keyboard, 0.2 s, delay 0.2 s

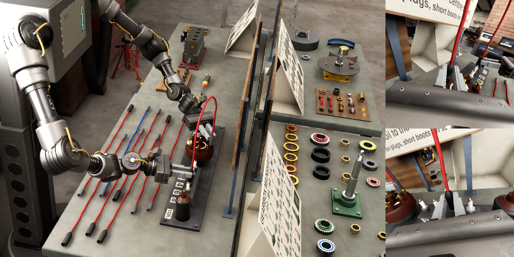R 62 1103 1403, 98 18 7, 7 0 -100, 17. L 145 1076 1604, 41 13 -90, -91 1 -41, 15. Base. Camera 1219, 4 55 84, 100 -7 0

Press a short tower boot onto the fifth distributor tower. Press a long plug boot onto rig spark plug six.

R> z15 L> f1 z15
